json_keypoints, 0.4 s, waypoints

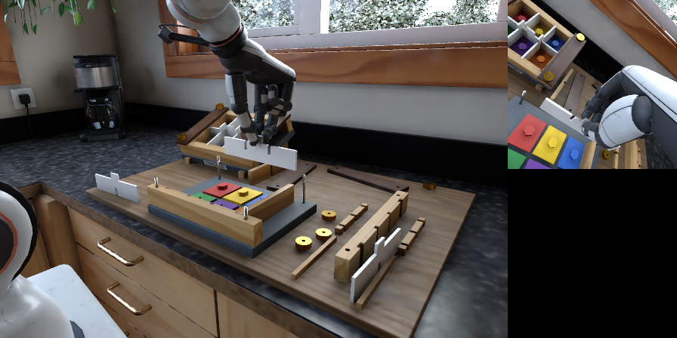R 551 94 173, 7 1 -100, 99 11 7, 0, tips 22 56 176, 33 77 177, 9 77 177, -14 60 80, -31 59 72. Base. Camera 76 -392 334, 65 68 -33, 72 -70 -3
{"arm": {"points": [543.0, 93.0, 292.6, 541.1, 92.5, 172.2, 561.0, 94.8, 173.5], "thumb": [21.6, 55.9, 175.7], "index": [33.3, 77.1, 177.4], "middle": [8.8, 76.8, 177.3], "ring": [-14.3, 59.9, 80.3], "little": [-31.0, 59.3, 72.4]}, "base": [0.0, 0.0, 0.000]}

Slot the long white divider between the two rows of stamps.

{"arm": {"points": [477.9, 106.9, 268.0, 475.0, 106.5, 147.6, 494.8, 108.8, 148.8], "thumb": [23.5, 72.7, 169.7], "index": [31.5, 68.9, 174.4], "middle": [8.6, 69.2, 173.8], "ring": [-14.3, 61.9, 79.3], "little": [-30.6, 59.4, 71.9]}, "base": [-0.1, -0.2, 0.000]}
